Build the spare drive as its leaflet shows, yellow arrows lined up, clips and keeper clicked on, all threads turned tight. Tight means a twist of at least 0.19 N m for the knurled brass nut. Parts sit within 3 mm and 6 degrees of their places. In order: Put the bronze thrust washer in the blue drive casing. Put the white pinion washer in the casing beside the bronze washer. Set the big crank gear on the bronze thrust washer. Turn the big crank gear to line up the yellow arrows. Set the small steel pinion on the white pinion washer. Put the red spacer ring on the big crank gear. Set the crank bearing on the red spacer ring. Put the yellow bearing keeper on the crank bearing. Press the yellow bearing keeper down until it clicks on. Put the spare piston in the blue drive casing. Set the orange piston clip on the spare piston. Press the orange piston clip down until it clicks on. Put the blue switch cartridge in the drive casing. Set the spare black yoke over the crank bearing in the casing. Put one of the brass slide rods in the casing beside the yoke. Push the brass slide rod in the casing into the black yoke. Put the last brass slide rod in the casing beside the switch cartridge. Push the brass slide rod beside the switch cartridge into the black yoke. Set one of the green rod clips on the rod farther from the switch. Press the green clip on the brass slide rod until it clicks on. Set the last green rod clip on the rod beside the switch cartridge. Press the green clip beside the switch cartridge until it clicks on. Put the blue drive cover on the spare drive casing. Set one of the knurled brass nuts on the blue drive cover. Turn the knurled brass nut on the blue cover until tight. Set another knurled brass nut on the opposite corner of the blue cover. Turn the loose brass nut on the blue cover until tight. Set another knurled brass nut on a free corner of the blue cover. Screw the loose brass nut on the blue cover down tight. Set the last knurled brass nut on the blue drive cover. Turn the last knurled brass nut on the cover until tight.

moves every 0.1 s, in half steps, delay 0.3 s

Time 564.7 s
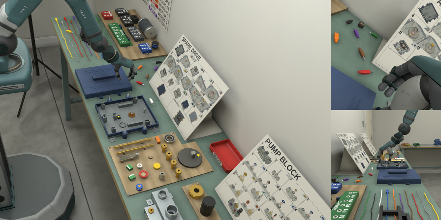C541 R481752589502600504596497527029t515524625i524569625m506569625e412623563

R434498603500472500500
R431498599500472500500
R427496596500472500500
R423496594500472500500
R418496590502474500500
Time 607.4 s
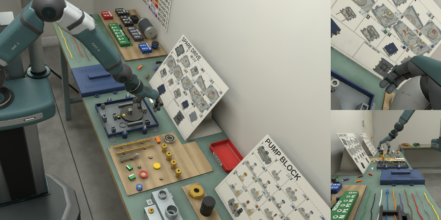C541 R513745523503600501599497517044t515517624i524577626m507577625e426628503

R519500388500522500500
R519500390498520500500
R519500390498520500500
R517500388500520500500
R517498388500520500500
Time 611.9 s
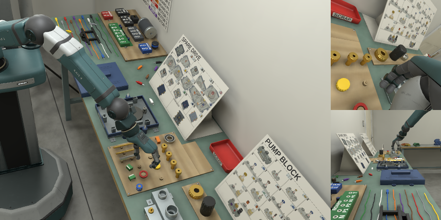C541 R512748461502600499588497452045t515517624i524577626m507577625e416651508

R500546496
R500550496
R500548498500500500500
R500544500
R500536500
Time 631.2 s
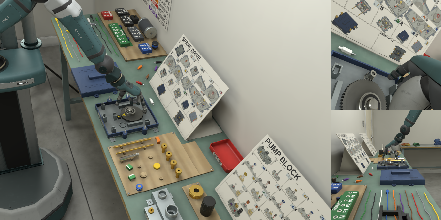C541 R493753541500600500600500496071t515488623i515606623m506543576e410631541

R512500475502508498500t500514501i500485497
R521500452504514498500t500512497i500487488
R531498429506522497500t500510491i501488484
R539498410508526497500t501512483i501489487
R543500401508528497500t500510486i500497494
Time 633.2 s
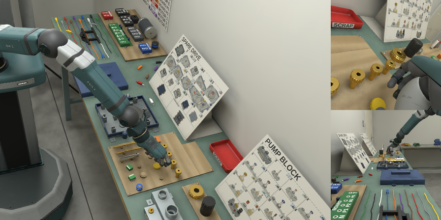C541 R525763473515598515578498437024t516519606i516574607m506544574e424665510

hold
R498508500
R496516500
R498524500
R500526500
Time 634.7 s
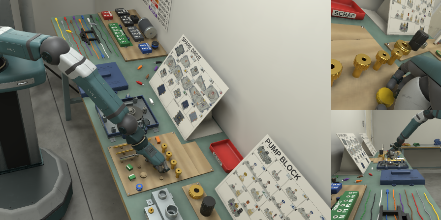C541 R524772472515598515578497437016t517525606i517570607m506544574e426671509

Rt500499499i501496498m500500497
Rt500504499i501494498
Rm500500497
Rt500505499i501495499m500500497
Rm500500497
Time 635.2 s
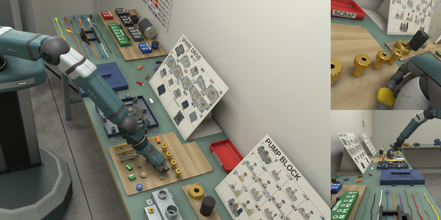C541 R525772472515598515578497437015t517525606i517567607m506544572e426671509

Rt500503500i500496500m500500497
Rt500501500i500497500m500500497
R500500500i500497499m500500497
R500490500t500502499i501496498m500501498
R498474502
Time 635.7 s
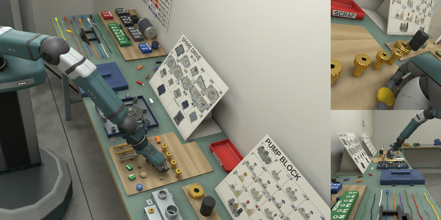C541 R525772472515598515578497437013t517526606i517567608m506544568e426671509

R497450506t500501499i501497499
R492432517500498500500i500497499m500500501
R480430542500496500500
R468440567500492500500
R460458584500490502500
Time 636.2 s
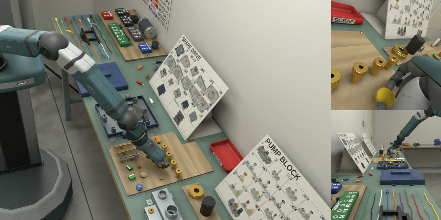C541 R524763474515598515578497437014t517526606i518566608m506545565e424663511

R459474592500488502500t500502499i501496499
R457488597500488502500t500503499m500500499
R456494601500486502500i501495498m500500498
R456498601500486500500t500504498i501494498m500500497
R455500599500486500500
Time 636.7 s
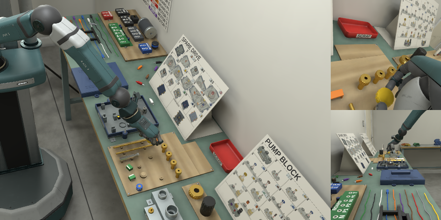C541 R515753492514598516583497444014t517526606i517566608m506544566e419648518

R457500599500486502500
R458502601500484502500
R458504601500484502500
R455510599500484502500
R461516590500484500500
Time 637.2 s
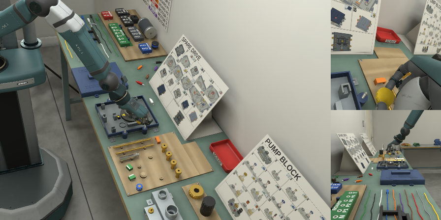C541 R503753517512598517589497455013t518527606i518566608m506544563e414637529

R467522578500486500500m500501500
R479524552
R489524527502496502500t499502499i500496498
R495516513t500500499i500497499m500500501
Rm500499502
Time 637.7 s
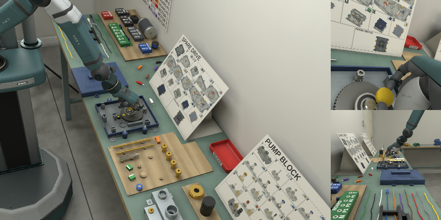C541 R493756539509598518595497467014t518527606i518566608m506545563e411633538

R500500502m500499503
hold
hold
R502502500496496498500
R502502498494492497500
R502502498492490497500
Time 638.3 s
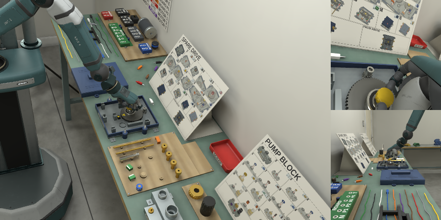C541 R492759541509598519595498468014t518526606i517566608m506544566e413634539

R502502500492490497500
R502502500
hold
hold
hold
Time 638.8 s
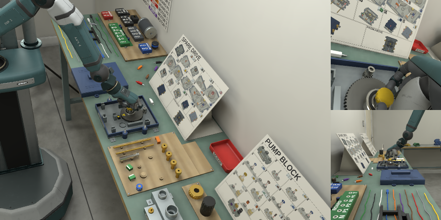C541 R493760541510598514597494475014t518526606i517566608m506544566e413635539

R500502500502502500500
R500504500502504498500
R498506500504504498500
R498508500504504498500
R498510500504504498500
R500510498
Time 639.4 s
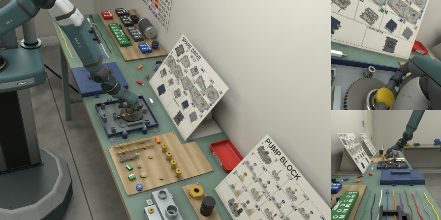C541 R493760540511598515596493474014t518526606i517566608m506544566e414635539

R500506498
hold
hold
Ri500499499
Rt500500501i500499500
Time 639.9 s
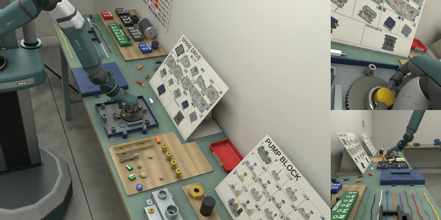C541 R493762540512598516596493471014t518526606i517566608m506544566e415637539

Rt500498500i500502500
Rt500496501i500504500
hold
Rt499499500i499503500m500500501
Rm500499504
hold
Rm500500504
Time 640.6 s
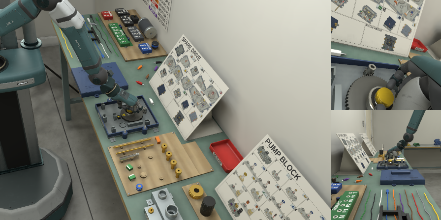C541 R493762540512598516596493471020t518522607i517571608m506544566e415637539

Rm500500504
hold
Rm500500502
Rm500500501
R500494500m500500501
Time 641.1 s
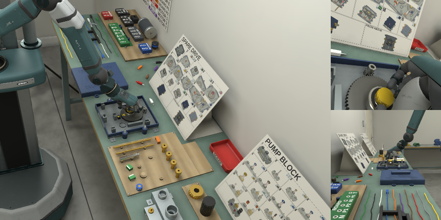C541 R493762540512598516596493471019t517523606i517571608m506543572e415637539

R498484500
R496478500498498504500
R494476501495494511500
R492480503492488517500
R486490503490484525500
R486496501489482527500
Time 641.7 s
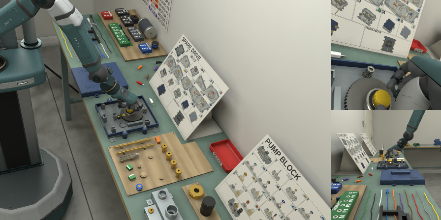C541 R493759540510598516596494473019t517523606i517572608m506543574e413635539

R486496501489480527500
R486498503491480527500
R486498503492480525500
R488504501494484521500
R494510501
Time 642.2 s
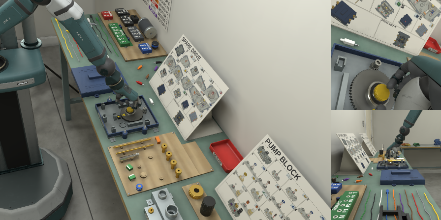C541 R488757541487599506598514487019t517523606i517572608m506543574e411632540

R498514500
R500518500
R498520500
R498522500
R496520500i499503503
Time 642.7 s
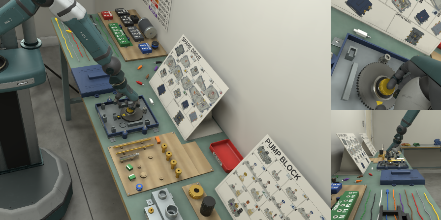C541 R486759541476597501597524495019t517523606i517570606m506543574e413634540

R494518501
Ri499506505
hold
Ri498507506
R494512501i498508507
R494502501i498509507
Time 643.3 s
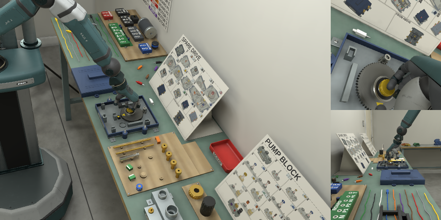C541 R487760541478597502597522495018t517523606i518568604m506543574e413635540

R494494501i498509506
R496488498
R500488498i499507502
Ri500503500
Ri501496497
Ri501494497
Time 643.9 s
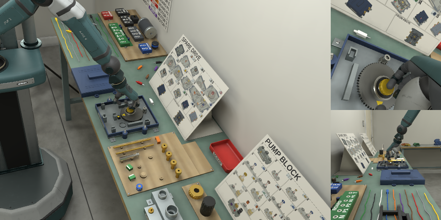C541 R486758541476597501597524495021t517523606i516575611m506543574e412633540

Ri501495497
hold
hold
R500504500
R500508500
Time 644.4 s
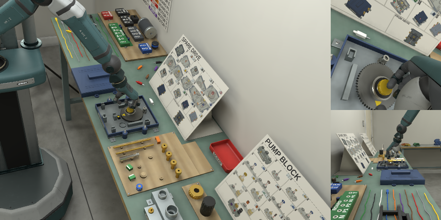C541 R486757541475597501597525495020t517523606i517572608m506543574e412633540

R500512500
R500516500
R498518500
R498520500
R496522500
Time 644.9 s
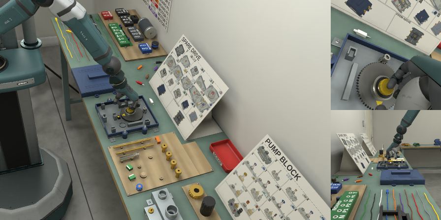C541 R486759541476597501597524495019t517523606i517571607m506543574e413634540

R496524500i499503504
hold
R492522501t500499500i499506506
Ri498507507
Ri498508507
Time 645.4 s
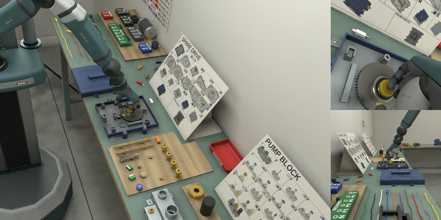C541 R487760541478598502597522495017t517523606i518567604m506543574e414635540

R492520501i498509508
R492512501i498510508
R492500501i498511508
R494492501i498511506
R496488498i498510504
R500490498
Ri500503500
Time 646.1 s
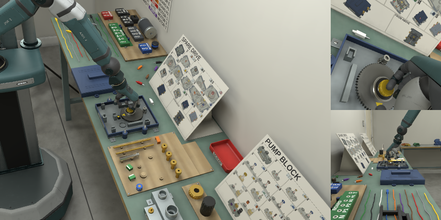C541 R487759541478597502597522495019t517522606i517570609m506543574e413634540

Ri501498498
Ri502493496
hold
Ri501496497
Ri500498499
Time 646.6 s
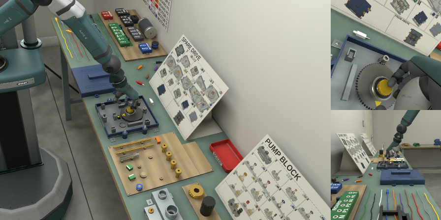C541 R486757541476597501597524495024t517522606i516578612m506543574e412633540

hold
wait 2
R500494498
R500486498
R498474500
R498468500
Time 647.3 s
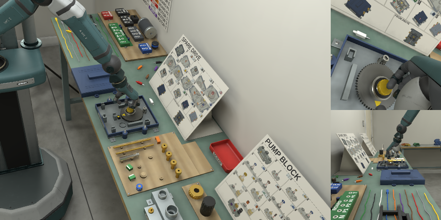C541 R486757541475597501597525495020t517522606i517571608m506543574e412633540

R500472500
R500480500
hold
R500496500
hold
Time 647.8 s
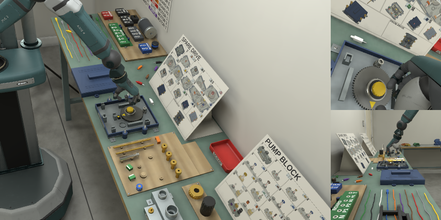C541 R486750540476597501597524495020t517522606i517571608m506543574e408630540

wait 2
Rt500498504i499503505
Rt502490513i498514514
Rt500478517i498526516
Rt499471511i500528508
Rt500478504
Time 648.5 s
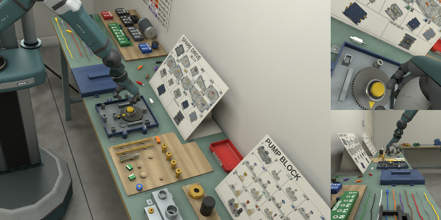C541 R486749541475597501597525495026t517519612i515577615m506543574e408629540

Rt498488499i501507499
Rt498495499
hold
hold
R499500488502506500500t500511502i500494502
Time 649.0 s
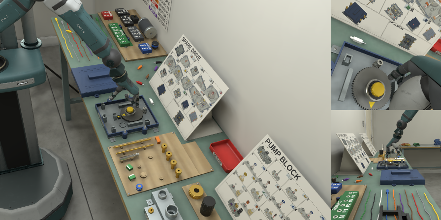C541 R486749541475597501597525495070t516489623i515606624m506543574e408629540

R501500474504514498500i500488502
R503502447507528493500t500514500i500488501
R505502425511542489500t500510500i500489500
R507502407513552487500t500509500i500490500
R506502395515556485500t500512500i500489500
R505504391515556485500t500511500i500489500
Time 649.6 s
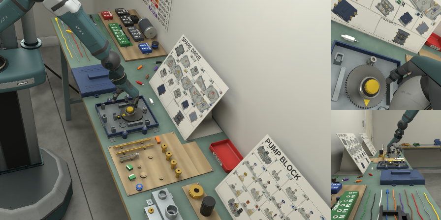C541 R487750533479597508596522482051t515502625i515593626m506543574e407629536

R505504389514556483500t500510500i500489500
R503504389516556482500t500509500i500488500
R501506389516556482500t500509500i500494500
R503508389516554480500t500504500i500494500
R503510391514552479500t500507498i500489498m500500499
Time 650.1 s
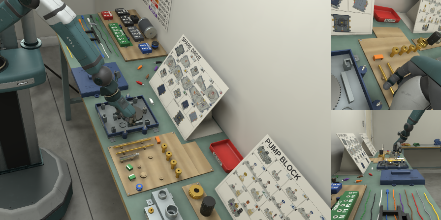C541 R489750511499597525581516444029t515516625i515577626m506543574e407631527

R502514401512546481500t500503500i500497500m500500501
R500518416510538483500t500511498i501490498m500500499
R500522442507526487500t500499500i500503500m500500501
R499522468503514494500i499504500
Rt500495501i499506501
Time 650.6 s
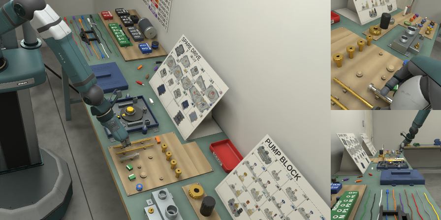C541 R492753482532589532547515413012t515527624i516565625m506543574e408636514

R497504494
hold
hold
R500508500
R498516500t500502500i500499500
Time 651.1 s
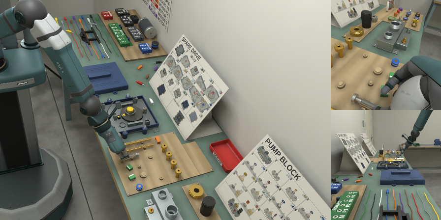C541 R492756476538587532539516409015t515526624i515568625m506543575e409639511

R498526502t500506499i500495499m500500499
R498530502t500501500i500499500
R500530504t500506499i500495499m500500499
R502524504t500499500i500501500m500500501
R505520506500500500500m500500501
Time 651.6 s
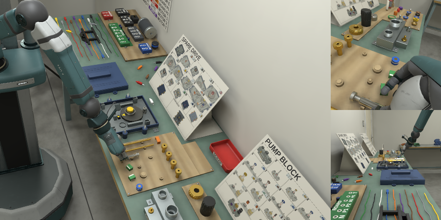C541 R492760476538587532539516409010t515529624i515565625m506543574e411642510

R507514505t500498501i500501501
R504508502t500503500i500496500m500500499
R502504498t500503500i500497500m500501500
Rt500506499i500495499m500500499
Rt500499500i499500500m500500501
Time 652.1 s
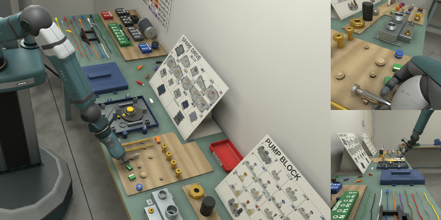C541 R493765478538587532540516410011t515528624i515565625m506543574e413645510

Rt500503499i500496499m500500499
Rt500508498i501492498m500500497
Rt501514496i502487496
Ri502488496m500500497
Rt501513496i502488496m500500497
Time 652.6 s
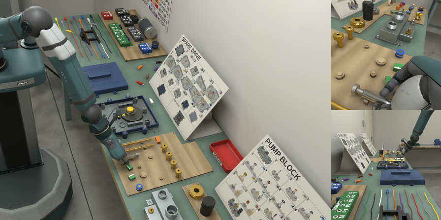C541 R493766477538587532540516410005t515532624i515561625m506543574e413645510

Rm500500497
R500498500500500500500i502488496m500500497
Rm500500497
R500500500
R500498500m500500497
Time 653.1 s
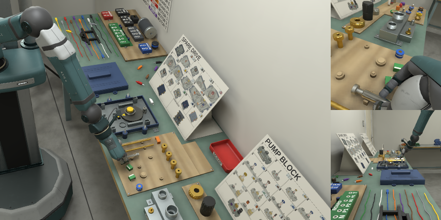C541 R493766477538587532540516410001t515535623i516558625m506544568e413645510

R500488500
R498474502
R493456515502500500500t502513496i502487495m500501498
R487442531504500502500t501509497i501491497
R476446559508502503500t502510497i502490497
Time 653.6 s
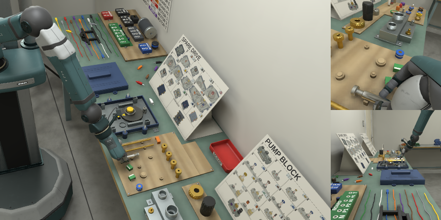C541 R493765477538587532540516410001t515535623i516558625m507544565e413645510

R466462582512502503500t502512496i502488496
R463480594515502505500t502513496i503486495
R461490598515500507500i502486495
R462496600515500507500
R462498600515500507500t502514496
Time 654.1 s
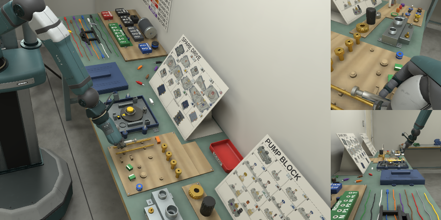C541 R488753488538585536538521410001t515535624i516559625m507545563e406633517

R462502602513498507500
R463506600513498507500
R465514594511498507500
R470520581509498507500
R481522554507498505500
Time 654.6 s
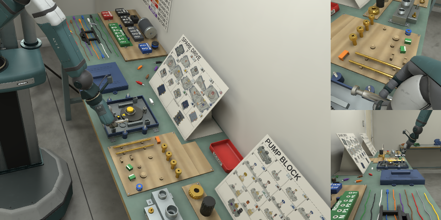C541 R478752513534582546537534413001t516536624i516559625m507545563e401626527

R491522529
R497514512
hold
hold
hold
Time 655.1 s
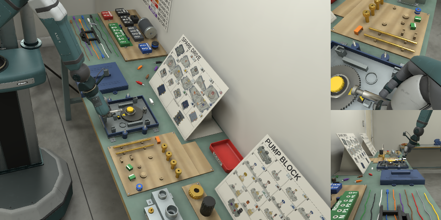C541 R471756530529580552536541417001t516536624i516559625m507545563e402626533

R500500500
hold
R500502502500502496500
R498504502501504490500
R498506502501504488500
R498508500501504490500
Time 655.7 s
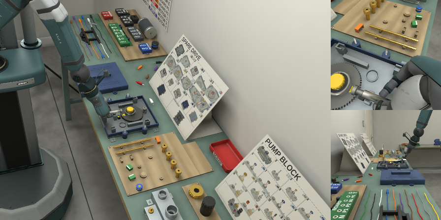C541 R471757531530580553536541417001t516536624i516559625m507545563e403626534

R498510500
R498512500
R500514500
R500516500
R500512500
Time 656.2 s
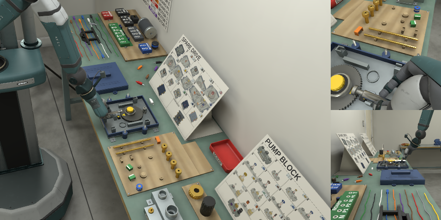C541 R471759531537577552537539416001t516536624i516559625m507545563e405627533

hold
hold
hold
R500500500t500507498i501493498
Rt501500500i500499500
Rt500498500i500502500
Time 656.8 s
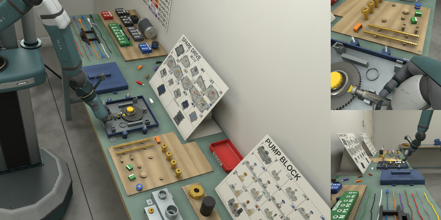C541 R471762531537577552537539416001t516536624i516559625m507545563e407630533

Rt500496500i500504500
Rt500496500i500504500
hold
Rt500498500m500499505
Rt500498500m500499504
Ri500501500m500499507
